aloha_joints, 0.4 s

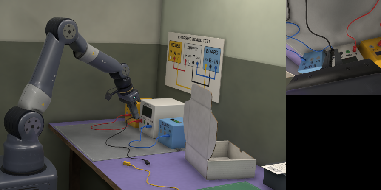R joints -16 29 85 -8 41 17, 583 131 911, 42 3 -91, -7 100 0, 11. Torso joints 394. Base. Camera -301 -1530 1369, 47 86 -19, 88 -47 6
[-0.281, 0.514, 1.485, -0.136, 0.718, 0.290, 0.10, 0.394, 0.000, 0.000, 0.000]

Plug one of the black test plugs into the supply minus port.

[-0.288, 0.535, 1.451, -0.187, 0.742, 0.404, 0.00, 0.394, 0.000, 0.000, 0.000]
